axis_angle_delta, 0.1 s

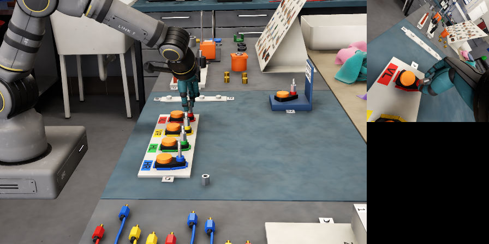R 477 136 46, 0 -1 -100, 31 95 0, 14, tips 13 21 104, 13 57 105, 6 37 62. Base. Camera 574 -1055 469, -9 93 -37, 100 8 -4

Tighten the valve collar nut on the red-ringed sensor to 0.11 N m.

position: 0.0 -0.1 -0.1; rotation: 0.01 0.01 1.00 32.5; thumb: 0.0 0.0 0.0; index: 0.0 0.0 0.0; middle: 0.0 0.0 -0.1
base: 0.0 0.0 0.0
